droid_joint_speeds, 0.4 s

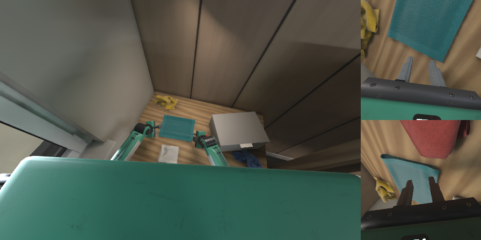R joints -7 6 -22 96 8 -52 108, 489 -82 881, 51 29 -81, -85 4 -52, 33. L joints 0 19 -21 93 20 -54 -68, 541 207 885, 48 -21 -85, -87 -8 -48, 34. Torso joints 926. Base. Head 3 58. Camera 122 4 1702, 53 3 -85, 5 -100 0

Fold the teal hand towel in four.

[0.07, 0.03, -0.04, 0.21, -0.06, -0.61, -0.01, 0.64, 0.13, -0.09, 0.14, 0.05, 0.00, -0.59, 0.38, 0.65, 0.000, 0.000, 0.000, 0.000, 0.00, 0.00]
